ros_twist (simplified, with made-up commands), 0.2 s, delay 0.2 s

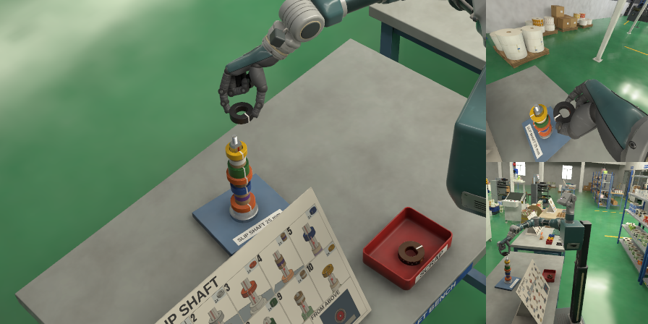R 580 -31 265, -10 49 -87, 98 20 0, 29, tips 15 16 124, 15 74 125, 7 45 63, -10 42 56, -22 42 51. Base. Camera -86 976 1396, 38 -57 -73, -87 -48 -8

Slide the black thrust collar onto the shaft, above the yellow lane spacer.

twist: {linear: {x: -0.001, y: 0.004, z: 0.004}, angular: {x: 0.00, y: 0.00, z: 0.00}}
gripper: {position: 0.014}
thumb: {thumb_x: 0.000, thumb_y: 0.000, thumb_z: 0.000}
index: {index_x: 0.000, index_y: 0.000, index_z: 0.000}
middle: {middle_x: 0.000, middle_y: 0.000, middle_z: 0.000}
ring: {ring_x: 0.000, ring_y: 0.000, ring_z: 0.000}
little: {little_x: 0.000, little_y: 0.000, little_z: 0.000}
cmd_vel: {linear: {x: 0.000, y: 0.000}, angular: {z: 0.00}}
